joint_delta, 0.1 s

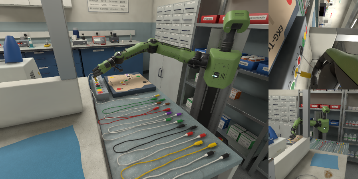R joints -27 109 62 7 56, 558 -731 86, 43 -73 -53, 90 41 17, 0, tips 16 38 106, 20 53 108, 6 45 62, -10 43 56. Torso joints 467. Base. Camera 1164 -96 411, -79 -42 -45, -48 88 1

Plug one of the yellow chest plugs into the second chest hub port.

R530475503543450500t504513492i502488492m500500500r500499500 B500500500
